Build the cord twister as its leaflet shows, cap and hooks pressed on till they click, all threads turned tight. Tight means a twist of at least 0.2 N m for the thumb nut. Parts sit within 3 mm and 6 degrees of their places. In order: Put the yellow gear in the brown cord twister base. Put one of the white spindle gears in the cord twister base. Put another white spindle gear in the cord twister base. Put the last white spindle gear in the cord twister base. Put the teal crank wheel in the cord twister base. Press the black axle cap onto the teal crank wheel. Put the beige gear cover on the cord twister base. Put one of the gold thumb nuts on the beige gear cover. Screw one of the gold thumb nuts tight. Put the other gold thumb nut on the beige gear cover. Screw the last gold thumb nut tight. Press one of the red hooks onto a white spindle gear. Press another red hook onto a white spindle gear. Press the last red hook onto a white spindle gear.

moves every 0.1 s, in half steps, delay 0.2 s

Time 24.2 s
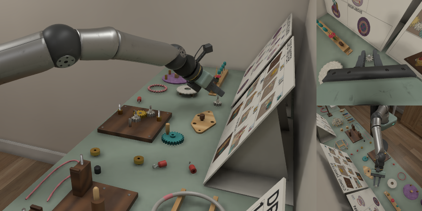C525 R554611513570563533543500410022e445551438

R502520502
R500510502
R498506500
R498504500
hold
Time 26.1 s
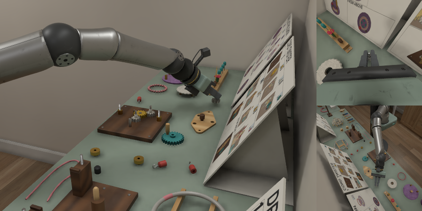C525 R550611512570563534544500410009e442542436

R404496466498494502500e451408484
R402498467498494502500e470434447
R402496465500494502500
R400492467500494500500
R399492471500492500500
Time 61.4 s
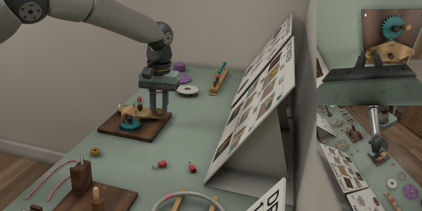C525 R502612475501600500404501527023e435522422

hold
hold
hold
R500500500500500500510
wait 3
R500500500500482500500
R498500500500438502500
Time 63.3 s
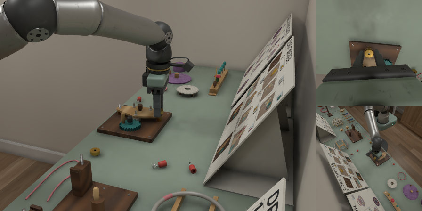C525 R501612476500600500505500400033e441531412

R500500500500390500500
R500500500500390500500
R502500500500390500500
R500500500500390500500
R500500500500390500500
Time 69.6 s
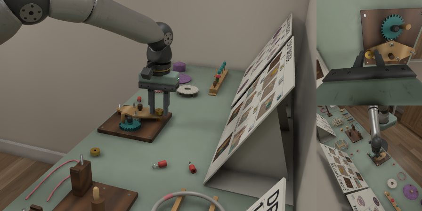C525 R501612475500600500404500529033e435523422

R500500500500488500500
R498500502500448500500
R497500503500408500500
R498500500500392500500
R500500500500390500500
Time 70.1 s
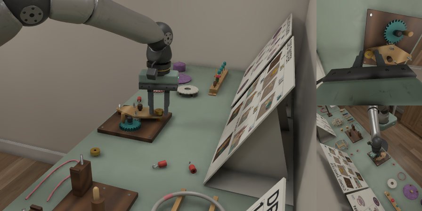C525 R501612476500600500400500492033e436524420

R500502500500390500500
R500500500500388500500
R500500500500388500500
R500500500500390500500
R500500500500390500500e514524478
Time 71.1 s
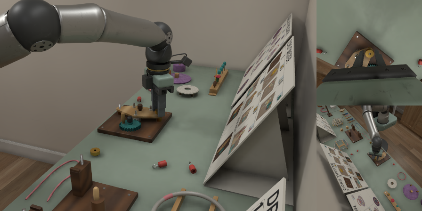C525 R501612476500600500559500419033e443535409

R500500500500388500500
R500500500500388500500
R500502500500390500500e511528487
R500500500500390500500
R500500500500390500500
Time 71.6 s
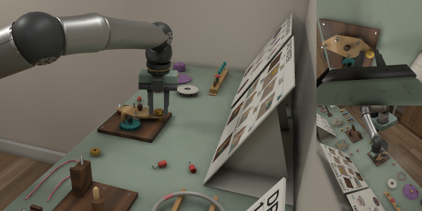C525 R501612476500600500599500511033e445541406

R500500502500390500500
R500502500500390500500
R500500500500390500500
R500500500500388500500
R500500500500388500500
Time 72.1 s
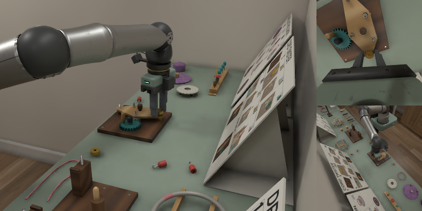C525 R501612476500600500539500592033e447546403

R500500500500390500500e507524496
R500500500498400500500
R500500500500440498500
hold
R500500500500498500500
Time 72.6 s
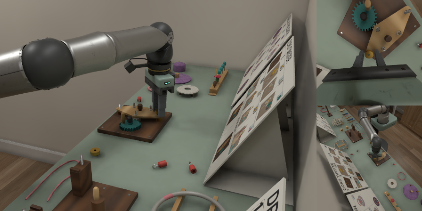C525 R501612476500600500453500588033e448550402

hold
hold
R500502498500500500482
hold
R500500500
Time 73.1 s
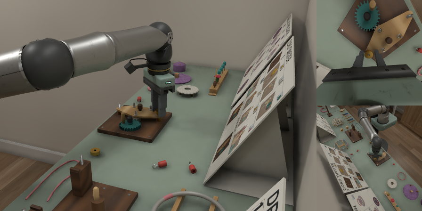C525 R501612476500600500452500588032e448550402

hold
R498500502500512500500
R498500502500552500500
R498500502500592500500
R498500502500608500500
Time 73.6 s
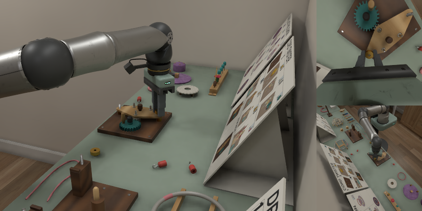C525 R501612475500600500468500595023e448549402

R500500500500610500500
R500500500500612500500e497488505
R500500500500612500500
R500500500500612500500
R498500498500612500500
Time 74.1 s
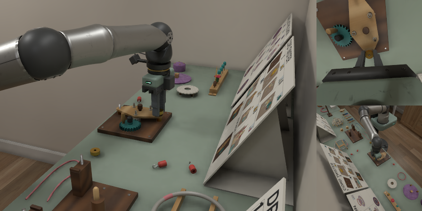C525 R501612476500600500566500575023e447545404

R498500498500610500500
R498500498500610500500
R498500498500612500500
R495500497500612500500
R495500497500610500500
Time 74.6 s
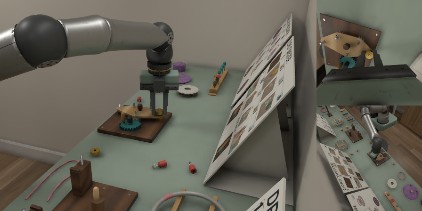C525 R502612476500600500598500479023e445539407

R495500497500610500500e492482508
R493500497500612502500
R494500499500612502500
R494500499498610502500
R494500499498610502500
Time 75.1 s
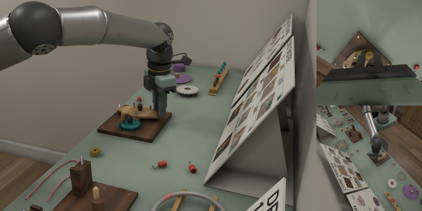C525 R502612476501600501529500404023e442533410

R492500500500612502500
R492500502500612502500
R492500502500610502500
R492500502500610502500e491486516
R495500503500610502500
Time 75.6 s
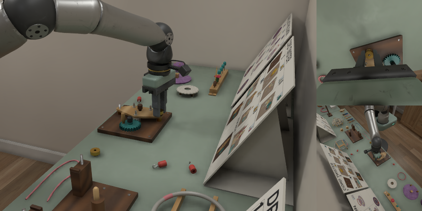C525 R502612475501600500431501428023e438527416

R495500503500610502500
R495500503502612502500
R495500503502600502500
R497500503500560502500
hold
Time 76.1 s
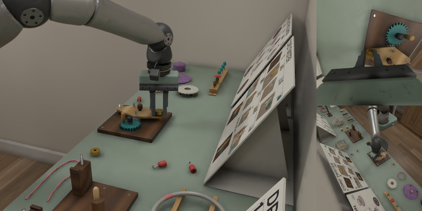C525 R502613475501600500402500522023e435523421

hold
R497500505500498500510
hold
hold
R500500498500470502500
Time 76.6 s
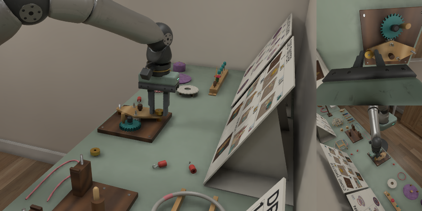C525 R501612476501600500405501530033e435523422

R500500498500426502500
R502500500500398500500
R500500500500390500500
R500500500500390500500
R500500500500388500500
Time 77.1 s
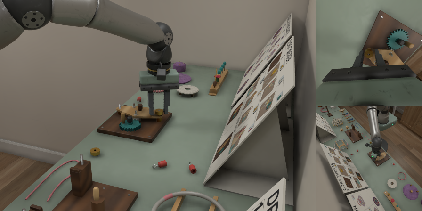C525 R501612476500600500407500463033e437526418

R500500500500388500500
R500502500500390500500e515524474
R500500500500390500500
R502500500502390500500
R500500500502390500500
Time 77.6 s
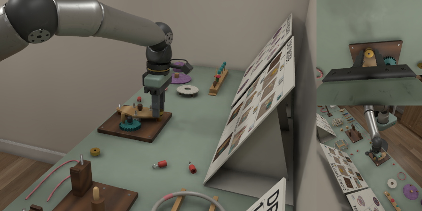C525 R501612476500600500487500401033e441532412

R500500500500390500500
R498500500500388500500
R500500500500388500500
R500502500500390500500
R500500502500390500500
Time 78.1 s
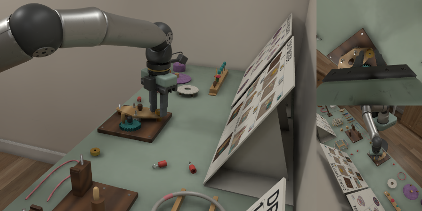C525 R501612475500600500580500440033e443537408

R500500498500390500500
R500500500500390500500e509526486
R500502500500390500500
R500502500500390500500
R500500500500388500500
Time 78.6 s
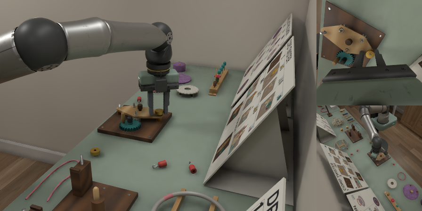C525 R501612476500600500592500540033e446543405

R500500500500388500500
R500500500500390500500
R500500500500390500500
R500500500500390500500
R500500500498390500500e505522497
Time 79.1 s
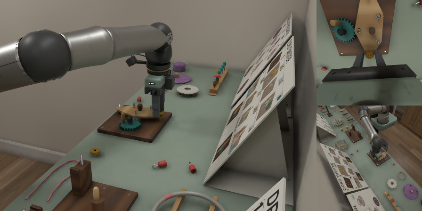C525 R501612476500600500510499600033e447548403

R500500500500418500500
R500502500500464500500
R500500500
hold
R500500500500500500482
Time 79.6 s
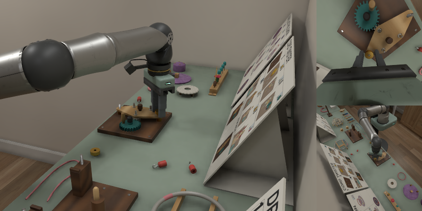C525 R501612476500600500454500589033e448551402

hold
hold
hold
hold
R498500502500530500500
R498500502500576500500
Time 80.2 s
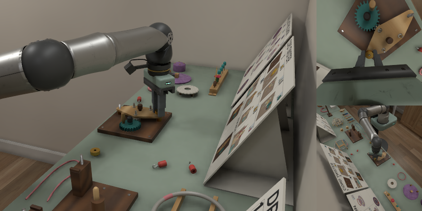C525 R501613475500600500454500589023e448551402

R498500502500602500500
R500500502500610500500
R500500500500612500500
R500500500500612500500e495486503
R500500500500610500500
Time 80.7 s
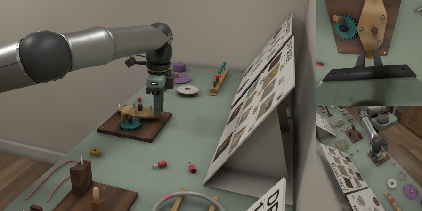C525 R501613476500600500541500591023e447546404

R500500498500610500500
R498500498500612500500
R498500498500612500500
R498500498500612500500
R497500497500612500500e493482504
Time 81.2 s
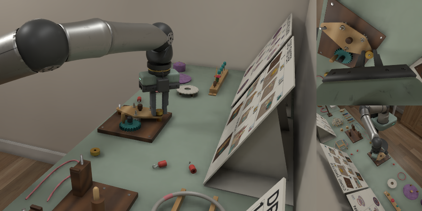C525 R502613476500600500600500509023e445541406

R495500497500610500500
R495500497500610500500
R493500497500612500500
R493500497498612502500
R494500499498610502500
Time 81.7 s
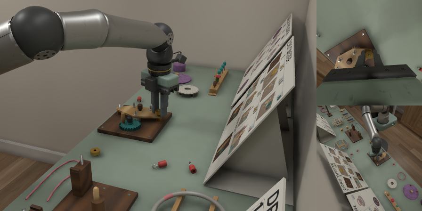C525 R502613476501600501556500417023e443535409

R494500499500610502500
R492500500500612502500
R492500500500612502500e491482514
R492500502500610502500
R492500502500610502500
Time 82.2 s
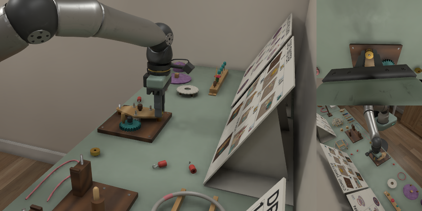C525 R502613475501600500455500411023e440530413

R493500504500610502500
R495500503502610502500
R495500503502610502500
R495500503500610502500
R497500503500582502500
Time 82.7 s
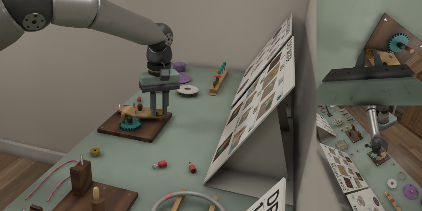C525 R502613475501600500400501495023e436525419

R497500505500536500500
R497500505500508500500
hold
R500500500500500500500
hold
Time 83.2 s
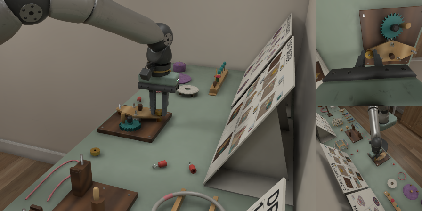C525 R501613475500600500405500532023e435523422

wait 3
R500500500500500500510
hold
R500500500
hold
R498500500500476500500
R498500502500432500500
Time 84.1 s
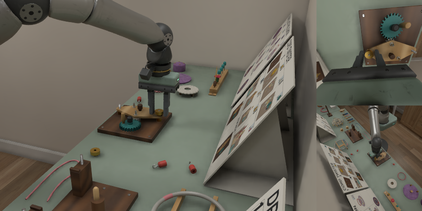C525 R501613475500600500405500532033e435523422

R498500502500400500500
R498500502500390500500
R500500500500388500500
R500500500500388500500
R500500500500388500500
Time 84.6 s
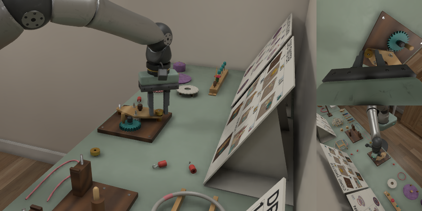C525 R501613476500600500409500458033e438526417

R500500500500388500500
R502500500500388500500
R500500500500388500500e516526478
R500500502500388500500
R500502498500388500500
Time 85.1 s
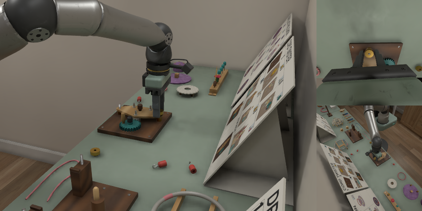C525 R501613476500600500494500400033e441532411

R500500500500388500500
R500500500500388500500
R500502500500386500500
R500500500500386500500
R500500500500388500500
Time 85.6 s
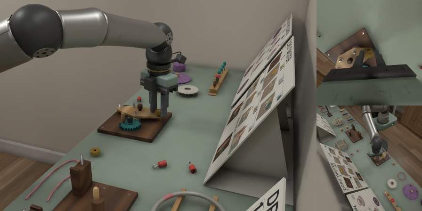C525 R501613476500600500585500447033e444538407

R500500500500388500500
R500500500500388500500e510528488
R500500500500388500500
R500502500500388500500
R500500500500388500500
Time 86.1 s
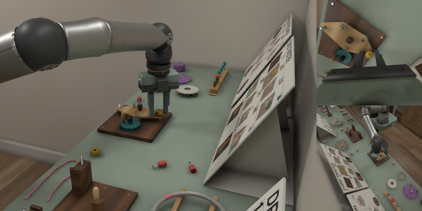C525 R501613476500600500587500549033e446544404

R500500500500410500500
R500500500500454500500
hold
hold
R500500500500500500482
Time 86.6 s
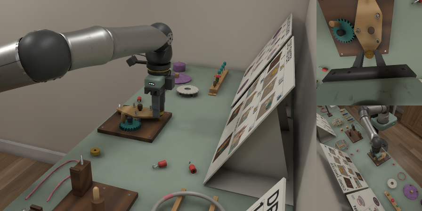C525 R501613476500600500531500595033e447547403

hold
hold
hold
R500500500500506500500
R500500500500546500500
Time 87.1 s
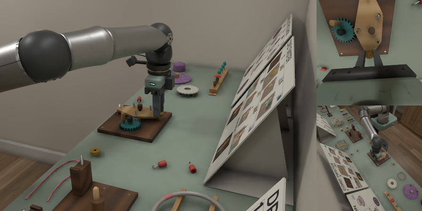C525 R501613476500600500531500595023e447547403

R500500500500590500500
R500500500500612500500
R500500498500616500500e495484507
R500500498500616500500
R498500498500616500500
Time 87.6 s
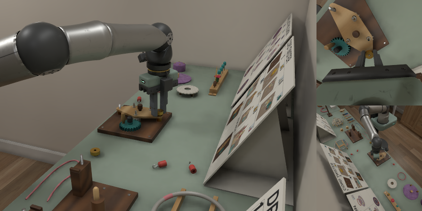C525 R501613476500600500589500545023e446543405

R497500497500616500500
R495500497500616502500
R495500497500616502500
R495500497498616502500
R493500497498616502500e492482512
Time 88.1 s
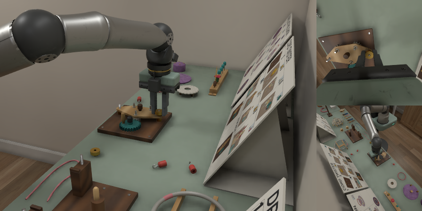C525 R502613476501600501580500440023e443537408

R493500497498618502500
R492500500500618502500
R492500500500616502500
R492500500500614502500
R492500502500616502500
